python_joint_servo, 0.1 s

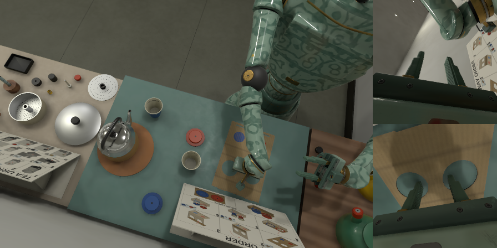R joints 72 -14 -58 28 76 -100 -125, 587 10 12, 0 0 -100, 21 -98 0, 53. L joints 25 34 -19 101 -55 48 117, 531 135 257, 41 -87 29, 79 17 -59, 44. Torso joints 298. Base. Camera 862 -143 1019, -31 -14 -94, -53 85 5
right.servo_j([1.260, -0.240, -1.015, 0.483, 1.322, -1.738, -2.174])
right.gripper.move(0.053)
left.servo_j([0.438, 0.586, -0.331, 1.759, -0.958, 0.833, 2.049])
left.gripper.move(0.044)
torso.move(0.298)
base.move(0.000, 0.000, 0.000)

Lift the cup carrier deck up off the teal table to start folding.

right.servo_j([1.264, -0.250, -1.017, 0.450, 1.316, -1.714, -2.199])
right.gripper.move(0.049)
left.servo_j([0.441, 0.585, -0.331, 1.755, -0.958, 0.834, 2.049])
